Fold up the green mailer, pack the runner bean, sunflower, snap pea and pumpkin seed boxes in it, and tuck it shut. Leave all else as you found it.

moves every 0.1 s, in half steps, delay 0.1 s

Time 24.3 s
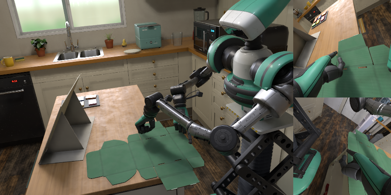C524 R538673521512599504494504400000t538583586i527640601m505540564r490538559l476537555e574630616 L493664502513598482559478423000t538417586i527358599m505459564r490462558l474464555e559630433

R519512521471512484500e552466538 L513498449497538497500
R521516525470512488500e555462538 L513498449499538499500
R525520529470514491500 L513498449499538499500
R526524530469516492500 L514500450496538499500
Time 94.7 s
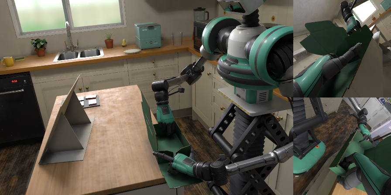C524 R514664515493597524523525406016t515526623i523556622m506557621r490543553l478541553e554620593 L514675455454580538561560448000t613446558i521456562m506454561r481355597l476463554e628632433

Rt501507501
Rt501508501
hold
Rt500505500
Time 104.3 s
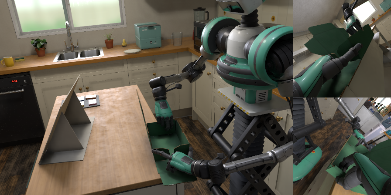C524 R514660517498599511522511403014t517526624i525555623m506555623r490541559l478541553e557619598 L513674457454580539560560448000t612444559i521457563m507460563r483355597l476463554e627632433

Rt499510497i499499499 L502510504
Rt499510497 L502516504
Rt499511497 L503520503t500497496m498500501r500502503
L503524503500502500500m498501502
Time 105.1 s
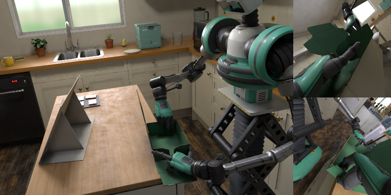C524 R514660517498599511522511403012t517528623i524555623m506555623r490541559l478541553e557619598 L512675457453580539560560447000t612442555i521456562m505456560r481355598l476463554e627632433

Rm499499499 Lt500500502m501501503r505498498
hold
R497500497t500511497 L499500499500500500500t499501504m501501502r505498497
Ri500498500 Lt498503506m501501502r505498497
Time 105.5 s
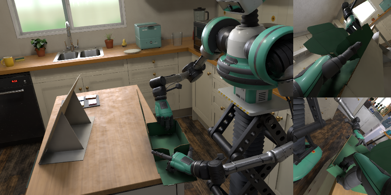C524 R514660517498599511522511403012t517528623i524555623m505555623r490541559l478541553e557619599 L513675457454581538560559447000t613443556i521457563m506456562r482355598l476463554e627632433

Rt500511497 Lt498503508m501502501
Rt500511497
Lt500499499m499502501r504498497
Rm501500500 L500506503
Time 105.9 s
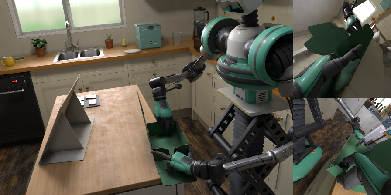C524 R513660517498599511522511403011t517529623i525555623m505555623r490541559l478541553e557618599 L512675457454580538560560447000t612447562i521457563m506457562r483355598l476463554e627632433

L502512504
L503516503
Rm500499500 L504522504t500497496m500501502r500502502
L506524505t500498497
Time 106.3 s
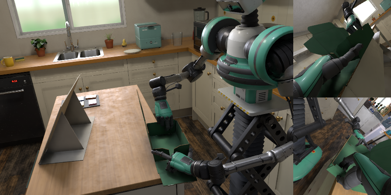C524 R513660517498599511522511403011t517530623i525555623m506555623r490541559l478541553e557618599 L512675457453580538560560448000t613445559i521457562m505456560r482355597l476463554e627632434

Lm500501503
Rt500510498i500498499 Lt500499499r501502503
Lm500500504r503502503
hold
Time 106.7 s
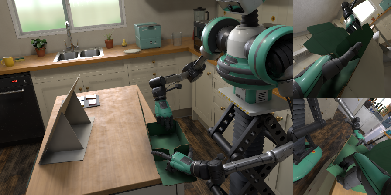C524 R513660517498599511522511403010t517530624i525555623m506554623r490541559l478541553e557618599 L512675457453580538560560447000t613444556i521456562m505456560r481357599l476463554e627632433

Lt507516495m501500504r502499499
Li500501501r501497497
Ri499498499 Lt506516495r501498497
Rt500509497 Lt504513495m500501503r500498497
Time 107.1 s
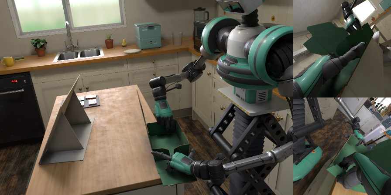C524 R513660517498599511522511403010t517530624i525555623m506555623r490541559l478541553e557618599 L512675457454580538560560447000t619459551i521456562m506455560r482356598l476463554e627632433

Lt503513494m500501502
Ri499498499 Lt503513494m499501502r499498497
Lt502515493i500500501
Lt502516492m499502501r499499499
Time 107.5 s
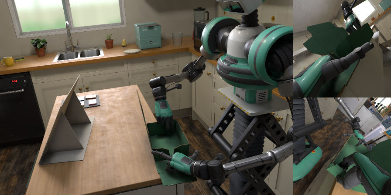C524 R513660517498599511522511403010t517530623i524555623m506555623r490541559l478541553e557618599 L512675457454580538560560447004t623474545i521455562m505454560r480355596l476463554e627632433

Lt501515493r501501501
Lt500511494i500501501r502502503
Ri499497499 Lm501502501r503502503
Lr504502503
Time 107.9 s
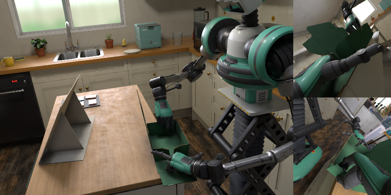C524 R513660517498599511522511403010t517530623i524555623m506555623r490541559l478541553e557618599 L512675457454580538560560447019t623489537i521455561m505455560r480356597l476463554e626632433

Rt499508498 Lt500501499r505502502
L504514501t500499498m501501502
L501500499501502499500
L494490497503504494500t500500499m501501502
L484486496504508490500t501499498r504501502
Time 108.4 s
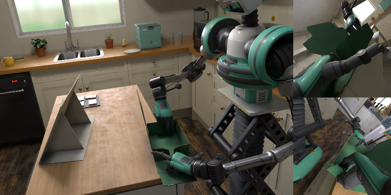C524 R513661517498599511522511403010t517530623i524555623m506554623r490541559l478541553e557619599 L512675457455581538561559447018t623489535i521456563m506455561r482357598l476463554e626632432

L483488503504510487500m500502501r503501502
Rt500507498i500497499 L491494516t500501500m499502501r501500501
Rt500506498 L499498521t499503503r500498498
Rt499506498m500501500 Lm499502501r501497496
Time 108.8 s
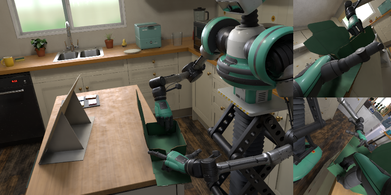C524 R513660517498599511522511403010t518530623i524555623m506554623r490541559l478541553e557618599 L510673458463583542563556446017t624489534i521456563m506457562r480358600l476463554e622632429

Lt500501502r504498497
Lt501499499r505498497
Lm500501501
Rt497504500i499505502m501501502r500499507l501498506 L503500500t500500501r509499499
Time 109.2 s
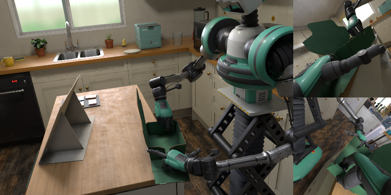C524 R513660517498599511522511403011t518529623i525555623m506555623r490541559l478541553e557618599 L510673459463583542563556446017t623490536i521456563m505459563r478355596l476463554e622632429

Rt497501501i499506503m501499503 L504500490t500501501r511500501
Rt497500501i499506502m500499502 L504498479r511502504
Rt498503500i499502501m500501500l500500502 L502498474r509504505
R499502499503500500500t500518495i499494498m499495496r500501499l500501499 L502496474r503505506
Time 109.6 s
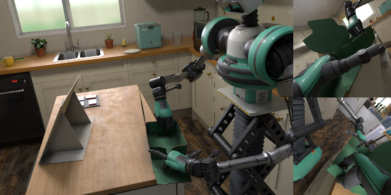C524 R513660517498599511522511403017t516526625i524561625m506555626r490540566l479539559e557618598 L510673456463583542562556446017t623490537i521456563m505460564r487355598l476463554e622632428

Rt502531488i498487495m499489493r500500497l500500498 L502498477r495503503
R499504499504498501500t504536484i498484493m499484491l501500497 L501500484r492499499
R496504499506498503500t503529487m499485491r500500497l501500497 L500500492r494497496
R496504499507498501500i497485494r500500497
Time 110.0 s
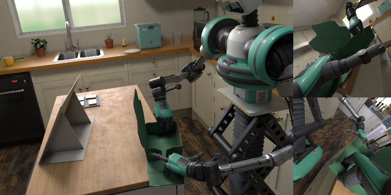C524 R513661517497599513523514404004t518536622i524557624m508553623r490540563l479539557e556619597 L511673452463583542562556445017t623490536i521456563m505460564r483358601l476463554e622632427

R493506499509500503500i497486494m497486492r500500497l500500498 Lr499498498
R494506497509500503500r500500497l500500498 Lr500499499
R494508497507498501500l500500498
R493510499507498501500m499487493r500501497l500501498
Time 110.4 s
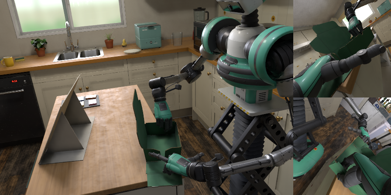C524 R512661516496598519523519405004t518535623i523556624m506553623r491540560l479539554e554619595 L511673452463583542562556445017t623490536i521456563m505460564r482355598l476463554e622632427

hold
hold
Rt501528487m501489494r499501499l500501499
hold
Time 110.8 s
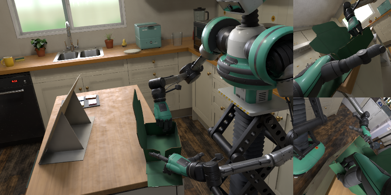C524 R512661516495598521524521405003t518535623i524556624m503551623r490542557l478541551e553619594 L511673452463583542562556445017t623491536i521456563m505460564r482355598l476463554e622632427

hold
Rr500501499l500501499
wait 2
L497502500
hold
L497500500
hold
Rt500528487r500501499
L481500496500506500500
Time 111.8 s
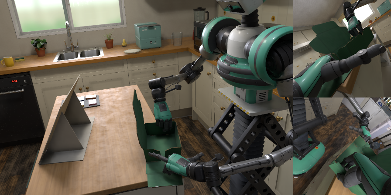C524 R512661516495598521524521405003t518535623i524556624m503551623r490542556l478542551e553619594 L511673452463583542562556445017t623491536i521456563m505460564r482355598l476463554e622632427

L459500491500514500500
L445500492500518500500
L442498500500518500500
L457500517501514499500
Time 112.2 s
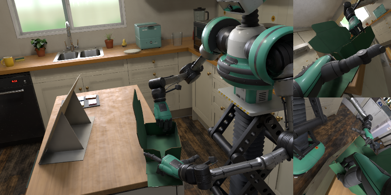C524 R512661516495598521524521405003t518535623i524556624m503551623r490543556l478542551e553619594 L502673451467583546556556439017t623491536i521456563m505460564r482355598l476463554e607632423

L476502535
Rt499528487 L495502537
L509502528
L513504515
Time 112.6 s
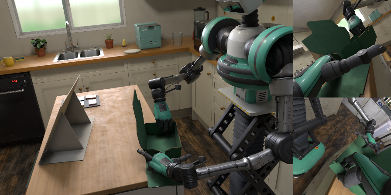C524 R512661516495598521524521405003t518535623i524556624m503551623r490543556l478542551e553619594 L498673457469583547553556437017t623491536i521456563m505460564r482355598l476463554e604633425

L506502505
Lr503500500
Lr505500500
Lt500495503r507501502
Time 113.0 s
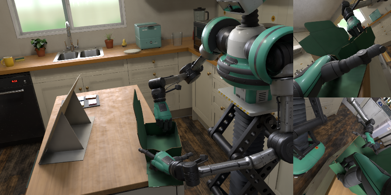C524 R512661516495598521524521405003t518535623i524556624m503551623r490543556l478542551e553619594 L500673459469582548554556438017t623491536i521456563m505460564r481355597l476463554e606633426

Lt499485507r509502503
Lt497480509r509503505
Rt498529487m502489494 Lt494472513
Lt491472514r507503503
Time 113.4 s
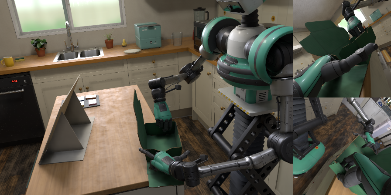C524 R512661516495598521524522405004t518535623i524555623m505552623r490543556l478542551e553619595 L500673458469582548554557438000t621471546i521456563m505460564r485356600l476463554e606633426

Lt489474513r503496494
Rm496491495 Lt487476512r499496495
Lt487476509r496496495
Lt486476509r494496495
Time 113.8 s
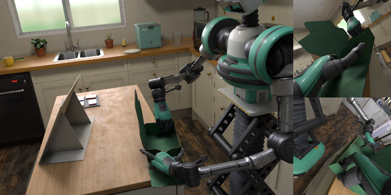C524 R511661516495598521523522405004t517535623i523555623m506552623r490543556l478542551e553619595 L500673458470582548553557437000t614451555i521456563m505460564r482356599l476463554e605633426

Rt499529486m499489494 L497500506497498500500t485477508r496496495
Lt485480507r501496494
Lt489487505r508495494
hold
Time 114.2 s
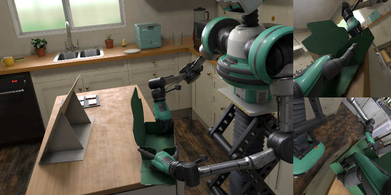C524 R511661516495598521523522405004t518534623i523556624m504550622r490543556l478542551e553619595 L500673459469582548553557437000t602430562i521456563m505460564r476353594l476463554e606633426

hold
Lt497491490r507501501
Lt499493491r506502502
Lt499494492r504503505
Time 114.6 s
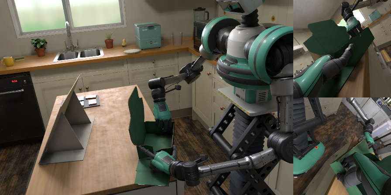C524 R511661516495598521523521405003t519535623i523556624m504550622r490543556l478542551e553619595 L500673459469582548553557437000t598422557i521456563m505460564r484351592l476463554e606633426

Lt499496495r502508509
Rt496529486i497486494m501491495 Lr498511512
Lr496511512
L500504500t497496499r493511511
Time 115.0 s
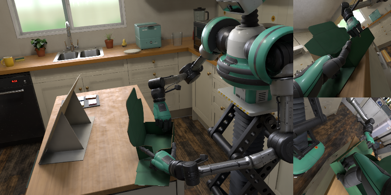C524 R511661516495598521523521405004t519535623i522556623m507552623r490543556l478542551e553619594 L500672459468582548553557437000t597418552i521456563m505460564r484355597l476463554e606633426

Ri499487495m498493496 Lt495495501r492511510
Lt496497504r492510510
Lt494494503r493510509
Rm499491495 Lt492493504r497509508
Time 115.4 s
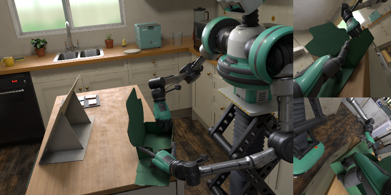C524 R511661516494598521523521405004t518535623i523556624m506551623r490543556l478542551e553619594 L500672459467581548552558437000t594415553i521456563m505460564r478356598l476463554e606633426

Lt490491505r502505505
Lt490492504r508504504
Lr511504505
Lt510506486r512505505
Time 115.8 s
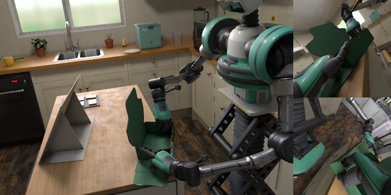C524 R511661516495598521523521405004t518535623i523556624m505551623r490543556l478542551e553619594 L500673459467581548552558437000t590411556i521456563m505460564r481355597l476463554e606633426

Lt521524492r511505505
Lt522527489r509506506
Lt517528501r503506507
Lt511525500r496506507
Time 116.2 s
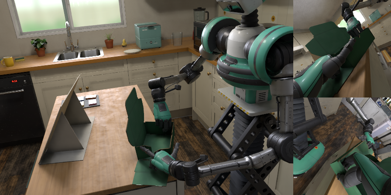C524 R511661516495598521523521405004t518535623i523556624m505551623r490543556l478542551e553619594 L500673459468582548553557438000t612436546i521456563m505460564r489354596l476463554e606633426

Lt509525498r490507508
Rt495529486i498486494m500492496 Lt507520495r490508508
Lr490508508
Lr490508507
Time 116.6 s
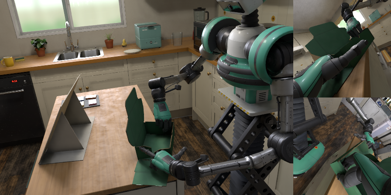C524 R511661516495598521523521405004t518535623i522556624m506551623r490543556l478542551e553619594 L500672459468582548553557437000t621462544i521456563m505460564r481355597l476463554e606633426

Lr492507506
Lt500502500r501498498
Lt501509499r507494495
Lt502512498r510493493
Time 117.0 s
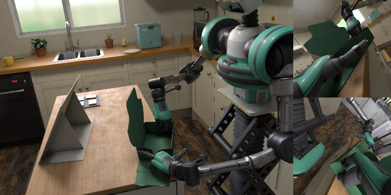C524 R511661516495598521523521405004t518535623i522556624m506551623r490543556l478542551e553619595 L500673459469582547554556437000t622465543i521456563m505460564r476360602l476463554e606633426

L495500490500506500500r510491489
L491500472500514500500r510492490
L479500461500518500500r510493490
L468498464500518500500t500504499r502500500
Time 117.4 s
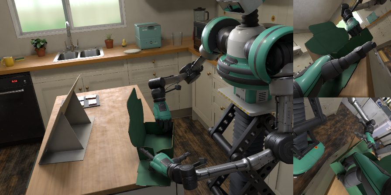C524 R511661516495598521523521405004t518535623i522556624m506551623r490543556l478542551e553619595 L498673454473582550548556433002t623475541i521456563m505460564r488350590l476463554e600632423

L460498481499512499500t500507498r496504506
L453500506t500509498r493505508
L458502527t500508498r495504505
L474502539499500501500t500506499
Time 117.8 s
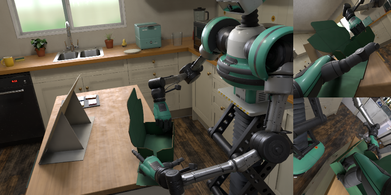C524 R511661516495598521523521405004t518535623i522556624m506551623r490543556l478542551e553619595 L489674454476583551545556430010t623483539i521456563m505460564r483354597l476463554e588629423

L493502540
L505502532
L509502520
hold
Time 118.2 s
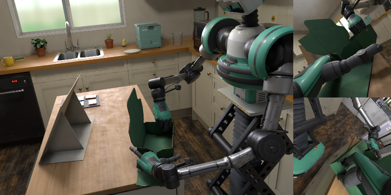C524 R511661516495598521523521405004t518535623i522556624m506551623r490543556l478542551e553619594 L489674461475583550545556430013t623487538i521456563m505460564r483355597l476463554e589631426

L500500503
hold
hold
L508500500501498499500
L517502499501496499500
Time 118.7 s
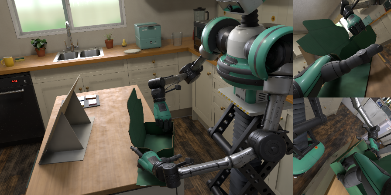C524 R511661516495598521523521405004t518535623i522556624m506551623r490543556l478542551e553619595 L490674461475583551545556431014t623487538i521456563m505460564r483355597l476463554e590631426

L524502495500496500500
Rt494530486m500493496 L528502493500494500500
L531502493500490500500r501500501
L531504493500488500500r502502503
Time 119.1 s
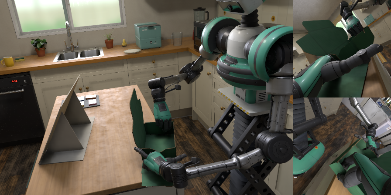C524 R511661516495598521523521405004t517535623i523555624m507552623r490543556l478542551e553619595 L496674460473583549549556433014t623487538i521456563m505460564r481354596l476463554e598632426

L531508493500488500500r504502504
L531512493500486500500r505503504
L532516495497486500500m501500500r506502502
L534522496497488500500m501501501r506496494
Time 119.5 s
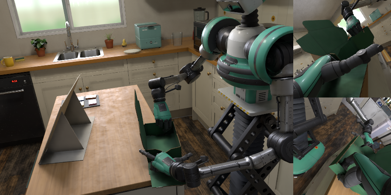C524 R511661516495598521523521405004t515535623i523555624m507553624r490543556l478542551e553619595 L502675458467583546556556439014t623487538i521456563m505458563r482357600l476463554e609633427

L535524497499488501500m501503501r505496494
Rt498529486i498489495m498490495 L535526497500488503500
L534526499502488504500m500504501r505496494
L534526499500488506500m499504500
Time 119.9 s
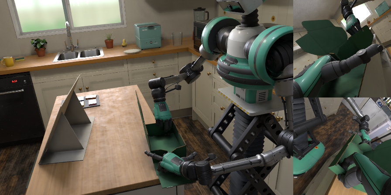C524 R511661516495598521523521405004t513535623i522554623m506554624r490543556l478542551e553619595 L507675458461582542561557445015t623487538i521456563m506458561r483356599l476463554e619633429

Rt501529486m500488494 L531526502500490506500m498505500
L527526501500492506500m497505500
L521526501m498504500
Rt502529487i499490496m497488495 L517526499500500503500m499504501
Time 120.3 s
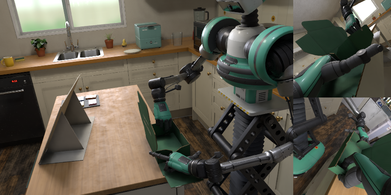C524 R511661516495598520523521405004t513535623i522554623m509555624r490543556l478542551e553619594 L511675458456581538563558449015t623487538i521456563m504458560r482356599l476463554e626632433

Lm501504502r507495494
L511524500503502503500m503503503r508495494
Rt503528487m498486493 Lr509496494
Lm503502504r509496494
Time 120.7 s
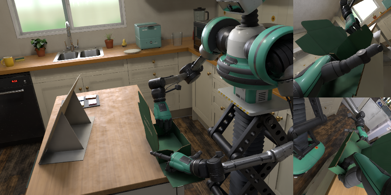C524 R511661516495598521524521405004t513536623i522554623m507555624r490543556l478542551e553619595 L512675457456582537564558449015t623487538i521456563m506457560r483354597l476463554e627632433

L506524503m502502504r507496494
Rt504529486m496487493 Lm501502505r505497495
Lt498485507m499502505r503498496
Lt496478510m497502505r501500499
